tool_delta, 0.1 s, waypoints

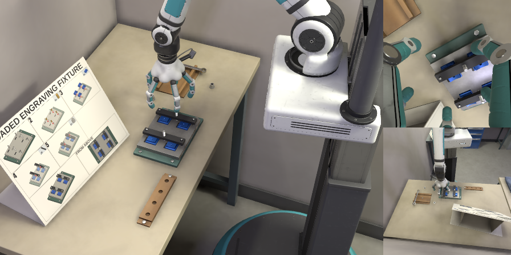R -62 1254 1434, 2 100 1, -25 2 -97, 121, tips 0 -71 147, 63 -21 147, 40 55 147, -40 55 147, -64 -21 147. Base. Camera 1364, 1 70 72, 100 -1 0

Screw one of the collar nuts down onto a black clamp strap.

R483483510500500491484t500508500i490504500m494492500r506491500l511504500 B500501500
